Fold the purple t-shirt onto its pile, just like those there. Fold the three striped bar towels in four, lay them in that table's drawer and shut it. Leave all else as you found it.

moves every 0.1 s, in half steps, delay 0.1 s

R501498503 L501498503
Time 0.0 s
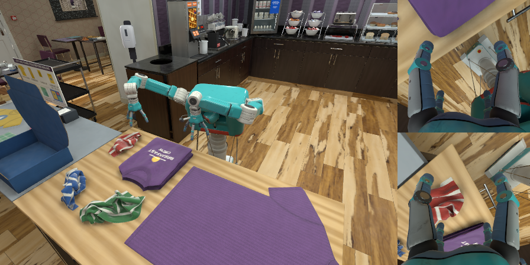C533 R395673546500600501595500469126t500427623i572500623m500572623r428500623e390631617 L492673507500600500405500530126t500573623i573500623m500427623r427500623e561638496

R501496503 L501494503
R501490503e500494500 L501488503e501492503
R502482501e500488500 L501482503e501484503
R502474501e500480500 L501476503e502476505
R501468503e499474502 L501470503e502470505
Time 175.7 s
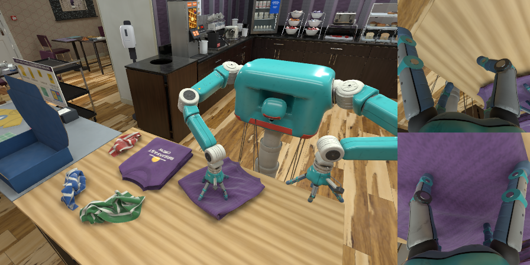C533 R514696418500600500427500569126t500427623i595500610m500572624r404500609e485607474 L606665384499600500450499413066t500540623i596500608m500461623r411500615e677599376

R501502511500474500500
R502502512499476498500
R504502512499478498500m500499500
R503502510500484500500t500501500
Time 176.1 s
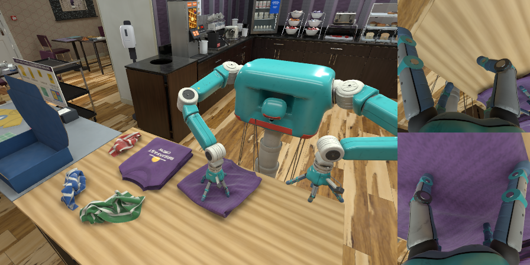C533 R515696420500600500417500556126t500427623i595500610m500572624r404500609e484607475 L606665384499600500450499413066t500540623i596500608m500461623r411500615e677599376

R502502508500488500500
R501502506500492500500
hold
Rm500500499
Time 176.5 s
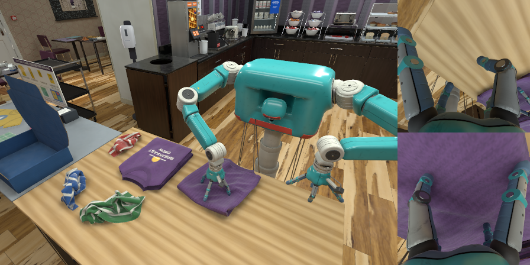C533 R515696420500600500414500552126t500427623i595500610m500572623r404500609e484607475 L606665384499600500450499413066t500540623i596500608m500461623r411500615e677599376

Rm500501500
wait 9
Rm500500499
hold
Rt500502501
hold
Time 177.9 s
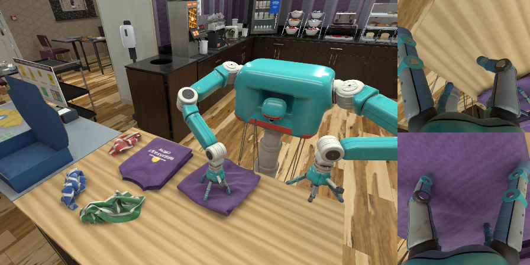C533 R515696420500600500414500552126t500427623i595500610m500573623r404500609e484607475 L606665384499600500450499413066t500540623i596500608m500461623r411500615e677599376

hold
hold
Rm500500501
hold
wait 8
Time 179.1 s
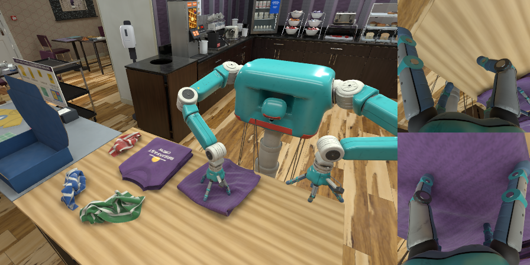C533 R515696420500600500414500552126t500428623i595500610m500573623r404500609e484607475 L606665384499600500450499413066t500540623i596500608m500461623r411500615e677599376

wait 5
R499502503500498500500
R499502503500496500500
R502502504500492500500
R503502505500488500500
R505502506500486500500
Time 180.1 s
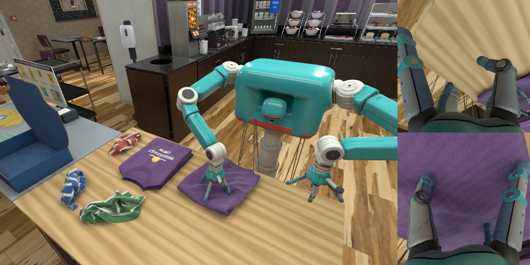C533 R515696420500600500413500549126t500428624i595500610m500573623r404500609e484607475 L606665384499600500450499413066t500540623i596500608m500461623r411500615e677599376

R506502508500484500500
R507502510500484500500m500499500
R507502512500484500500
R509502513500484500500
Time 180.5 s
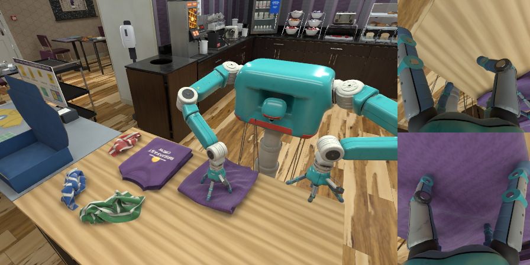C533 R516696422500600500408500539126t500428624i595500610m500574623r404500609e483606475 L606665384499600500450499413066t500540623i596500608m500461623r411500615e677599376

R510502515500488500500
R511502517m500498501
R511502517m500497501
R513502520500496500500t500501500
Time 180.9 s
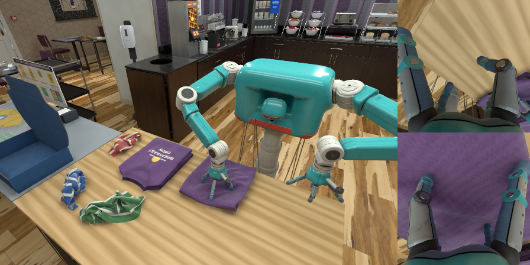C533 R518696424500600500406500534126t500428624i595500610m500574622r404500609e482606476 L606665384499600500450499413066t500540623i596500608m500461623r411500615e677599376

R513502520t500500499
R513502520t500499500
R511502517t500500501
R510502515t500501501m500497502
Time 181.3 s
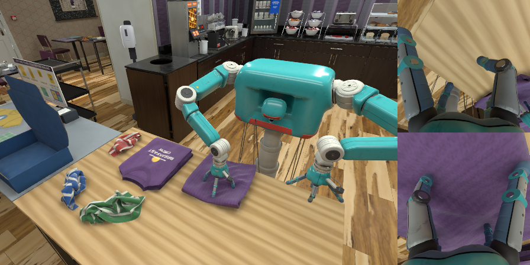C533 R520696428500600499405500532126t500428623i595500610m500573622r404500609e482605477 L606665384499600500450499413066t500540623i596500608m500461623r411500615e677599376

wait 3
Rm500496501
Rt500500499
hold
hold
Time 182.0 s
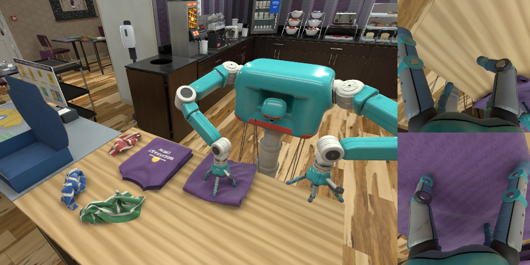C533 R521696429500600499405500532126t500427622i595500610m500573623r404500609e481605477 L606665384499600500450499413066t500540623i596500608m500461623r411500615e677599376

Rt500501501
hold
Rt500502502m500496502
Rt500503501
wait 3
R503502505502500499500
R505502509502502499500t500502501
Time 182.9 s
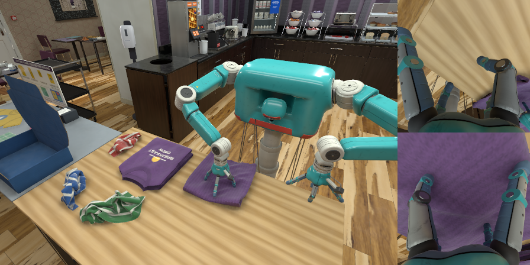C533 R521696429500600499405500532126t500428623i595500610m500573623r404500609e482605477 L606665384499600500450499413066t500540623i596500608m500461623r411500615e677599376

R507504512
R506504515502504499500t500502501
R507502517502506499500
R509502518502506499500
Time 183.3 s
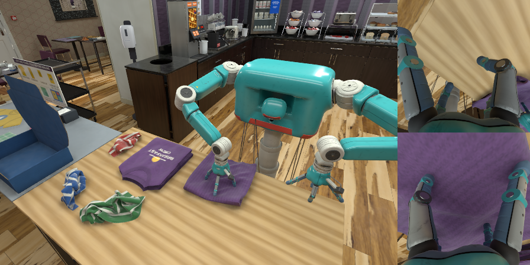C533 R522696430500600500406500534126t500429624i595500610m500573623r404500609e481605477 L606665384499600500450499413066t500540623i596500608m500461623r411500615e677599376

R508504516500506500500
R508504516
R507502514502504499500
R506502511
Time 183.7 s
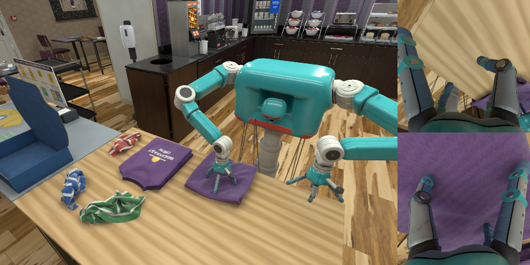C533 R524696433500600500407500537126t500429624i595500610m500573623r404500609e480605478 L606665384499600500450499413066t500540623i596500608m500461623r411500615e677599376

R505504509
hold
Rt500501500
hold
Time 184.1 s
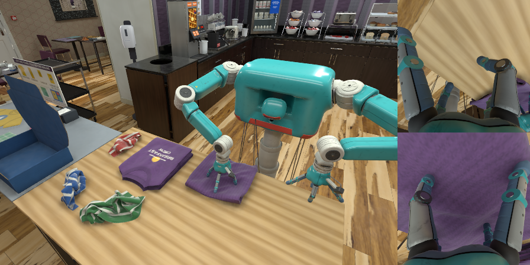C533 R524696434500600500408500538126t500429623i595500610m500572623r404500609e480605478 L606665384499600500450499413066t500540623i596500608m500461623r411500615e677599376

Rm500497501
R502502504t500503501i501500499m500495501
R502486504500504500500t500511500m500489500
R502464504500508500500t500512500m500488500
R499444503500510500500t500510499m500489499
R499432503500512500500t500506499m500490499
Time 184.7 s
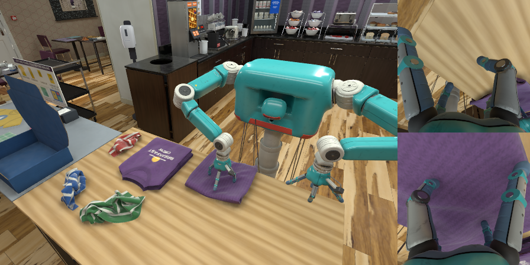C533 R524690434500600500409500542106t500441624i595500610m500560623r404500609e479601479 L606665384499600500450499413066t500540623i596500608m500461623r411500615e677599376

R497438504500518500500t500505500m500489500
R496454505500524500500t500505500m500488500
R489468510501528502500t500506500m500488500
R486472512500532500500t500507500m500489500
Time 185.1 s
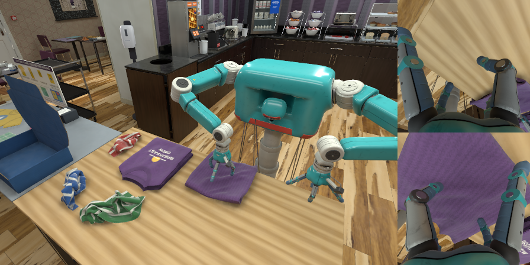C533 R523679435500600501418500557086t500447623i595500610m500547623r404500609e476595481 L606665384499600500450499413066t500540623i596500608m500461623r411500615e677599376

R480474517500534500500t500508500m500495500
R477476521500532500500t500508500m500496500
R474478523500532500500t500508500
R470480525500532500500t500501500m500493499
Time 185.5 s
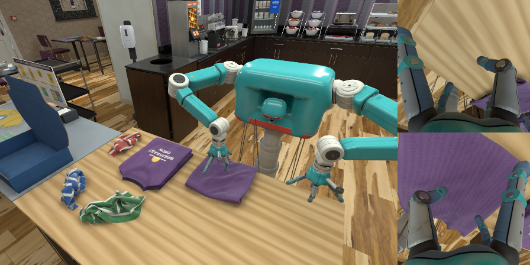C533 R518675439500600500434500576070t500457623i595500610m500541623r404500609e472592487 L606665384499600500450499413066t500540623i596500608m500461623r411500615e677599376

R467482527500532500500t500510498i499500500m500479495r502500502
R466484529500532500500t500503500i501500499m500497500r501500500
R466486529502534499500t500501500i503500497m500506501r500500499e481484537
R467488528500534500500i502500498e486484534
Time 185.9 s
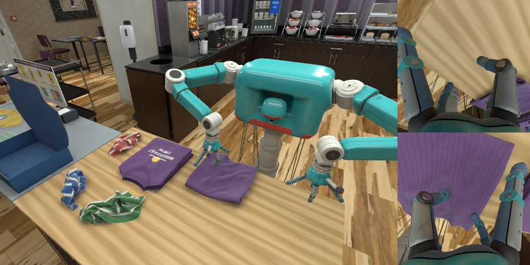C533 R510672445500600501455500589058t500462623i593500611m500533622r406500611e468589496 L606665384499600500450499413066t500540623i596500608m500461623r411500615e677599376

R469488527500532500500i503500497r497500497
R471488527500532500500r497500497
R472490524500532500500
R475492522500532500500
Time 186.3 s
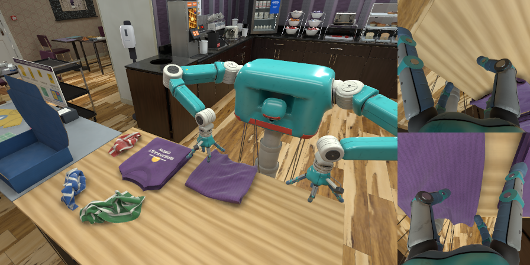C533 R504670450501600500479500598065t500460623i593500612m500539623r407500612e465587504 L606665384499600500450499413066t500540623i596500608m500461623r411500615e677599376

R477492521500532500500
R479492520500532500500
R479492520500532500500
R479492520500534500500
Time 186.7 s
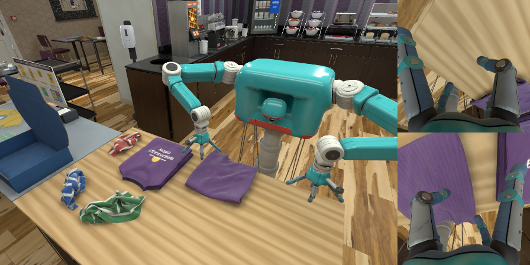C533 R499668455501600500503500600065t500460623i593500612m500539623r408500612e463586511 L606665384499600500450499413066t500540623i596500608m500461623r411500615e677599376

R479494520500534500500
R479494520500532500500
R481494519500532500500
R481494519500532500500
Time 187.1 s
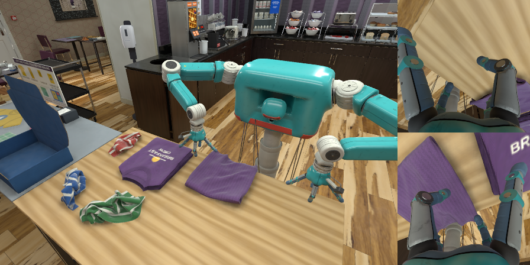C533 R494668459501600500528500596065t500460623i593500612m500539623r408500612e462585517 L606665384499600500450499413066t500540623i596500608m500461623r411500615e677599376

R482494518500530500500
R484496517500528500500e499490519
R489496513500522500500
R491496509500516500500
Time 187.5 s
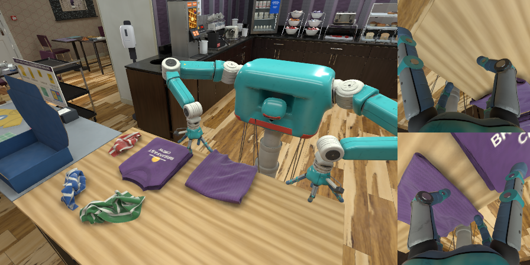C533 R491667462501600500547500588065t500460623i593500612m500539623r408500612e462583521 L606665384499600500450499413066t500540623i596500608m500461623r411500615e677599376

hold
R499498503500502500500
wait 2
B500500501
B498500507
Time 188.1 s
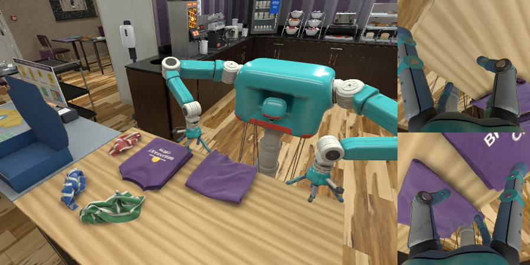C533 R490667463501600500550500586065t500460623i593500612m500539623r408500612e462583522 L606665384499600500450499413066t500540623i596500608m500461623r411500615e677599376

B495500516
B492500527
R504496503 L506496504500500500500 B490501536
B487502545
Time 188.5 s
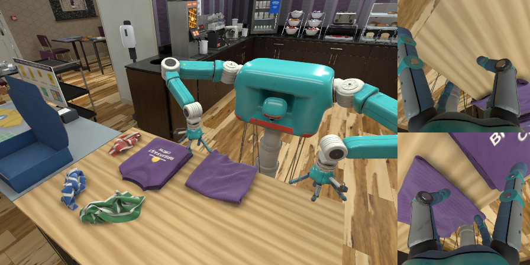C533 R493667459501600500546500589066t500460623i593500612m500539623r408500612e461583516 L613665387499600500455499411066t500540623i596500608m500461623r411500615e686599384

B484503554
R502498499 B482504564
B481505574
L502498499 B479506585
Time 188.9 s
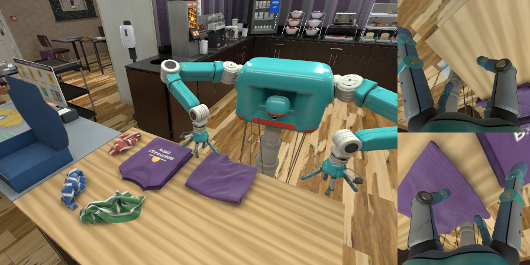C533 R501667452501600500534500594066t500460623i593500612m500539623r408500612e462583504 L630665396500600500467500406066t500540623i596500608m500461623r411500615e703599404

R501498498 L502498499 B477507595
B476508603
B476510607
L502498500 B477511610
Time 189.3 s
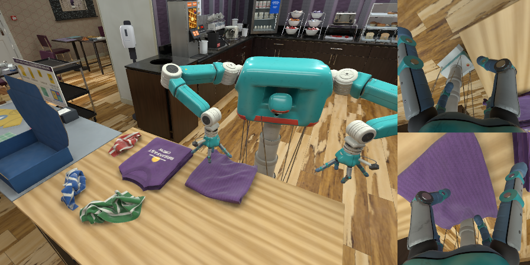C533 R516667442501600500514500599066t500460623i593500612m500539623r408500612e467583484 L653665413500600500486500401066t500540623i596500608m500461623r411500615e724599437

B477513610
R500498500 B478515609
B480517606
B481518603
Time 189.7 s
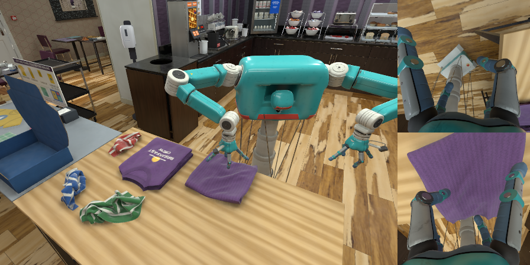C533 R534667433501600500491500600066t500460623i593500612m500539623r408500612e478583462 L675665437500600499510500401066t500540623i596500608m500461623r411500615e738599477

B482520599
B483521594
B485523586
B487525579
